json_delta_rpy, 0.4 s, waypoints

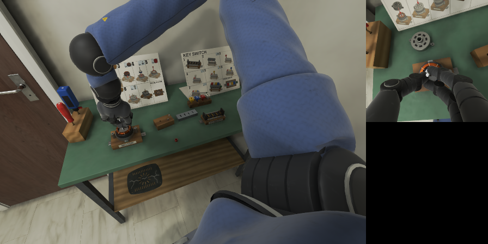R 666 -123 124, 44 -3 -90, -49 -85 -21, 0, tips 0 -8 175, 15 10 178, -15 3 175. Base. Camera 121 -56 570, 57 -45 -69, -62 -79 0

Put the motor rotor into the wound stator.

{"arm": {"position": {"x": 0.0, "y": -0.3, "z": 0.1}, "rotation": {"roll": 0.4, "pitch": 0.2, "yaw": 0.5}, "grip": 0.59, "thumb": {"thumb_x": 0.0, "thumb_y": -59.7, "thumb_z": 9.7}, "index": {"index_x": 0.0, "index_y": 49.4, "index_z": 7.3}, "middle": {"middle_x": 0.0, "middle_y": 68.0, "middle_z": 9.9}}, "base": {"forward": -0.3, "left": 0.1, "turn_left": 0.0}}
